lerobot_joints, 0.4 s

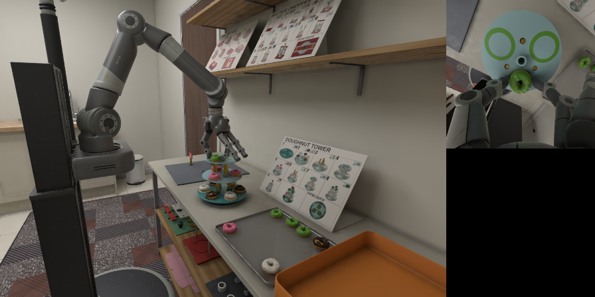R joints -28 21 -49 119 6 56 13, 494 -115 975, 1 0 -100, 47 -88 0, 50, tips 0 -37 176, 30 124 157, 0 36 178, -30 124 158. Torso joints 741. Base. Camera 52 -991 1246, 46 85 -24, 88 -48 0
{"j1.pos": -28.0, "j2.pos": 21.1, "j3.pos": -49.2, "j4.pos": 119.1, "j5.pos": 6.4, "j6.pos": 56.5, "j7.pos": 13.3, "grip.pos": 33, "thumb_x.pos": 0.0, "thumb_y.pos": -37.4, "thumb_z.pos": 175.8, "index_x.pos": 30.3, "index_y.pos": 124.2, "index_z.pos": 157.4, "middle_x.pos": 0.0, "middle_y.pos": 35.6, "middle_z.pos": 178.2, "ring_x.pos": -30.3, "ring_y.pos": 123.6, "ring_z.pos": 157.7, "t1.pos": 740.8, "forward.pos": 0.0, "left.pos": 0.0, "turn_left.pos": 0.0}

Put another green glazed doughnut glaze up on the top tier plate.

{"j1.pos": -28.4, "j2.pos": 20.6, "j3.pos": -49.5, "j4.pos": 119.0, "j5.pos": 5.6, "j6.pos": 57.1, "j7.pos": 13.6, "grip.pos": 38, "thumb_x.pos": 0.0, "thumb_y.pos": -41.7, "thumb_z.pos": 175.6, "index_x.pos": 30.3, "index_y.pos": 124.7, "index_z.pos": 156.9, "middle_x.pos": 0.0, "middle_y.pos": 39.4, "middle_z.pos": 178.1, "ring_x.pos": -30.3, "ring_y.pos": 124.3, "ring_z.pos": 157.4, "t1.pos": 740.8, "forward.pos": 0.0, "left.pos": 0.0, "turn_left.pos": 0.0}
